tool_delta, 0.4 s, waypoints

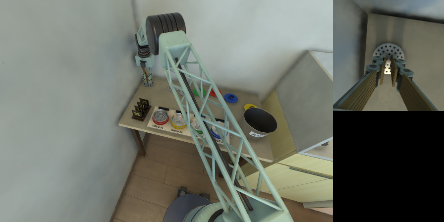R -158 726 901, 0 100 0, 97 0 -26, 11. Base. Camera 758, 0 79 62, 100 0 0

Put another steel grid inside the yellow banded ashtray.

R473527466500500500489 B500500500
